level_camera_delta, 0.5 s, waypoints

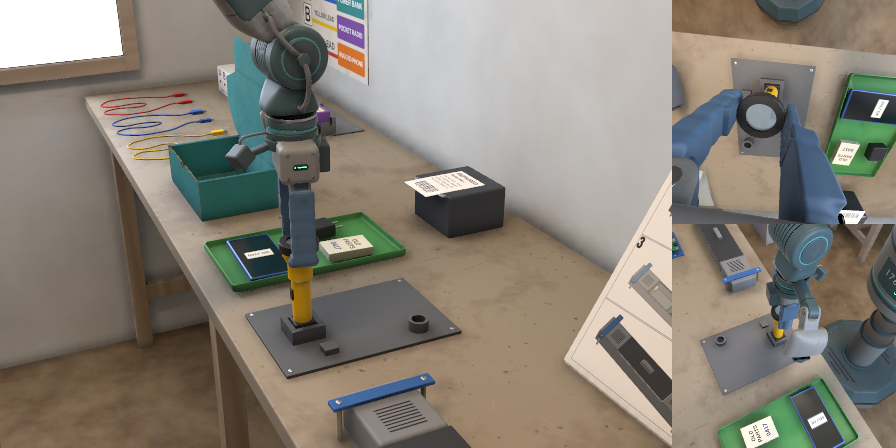R -63 461 982, -1 100 -1, -21 1 98, 51. Camera 590, -1 41 91, 100 2 0

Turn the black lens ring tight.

R525500491499625499495
